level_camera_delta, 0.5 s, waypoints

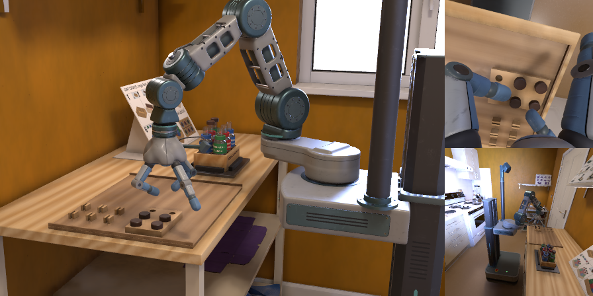R -135 450 1264, 0 100 0, -76 0 -65, 38, tips 0 -28 127, 124 0 138, 0 28 127, -124 0 138. Base. Camera 1331, 0 25 97, 100 -1 0

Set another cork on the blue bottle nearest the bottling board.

R499571498500500500500t500500500i500500499m500500500r500500500 B500500500
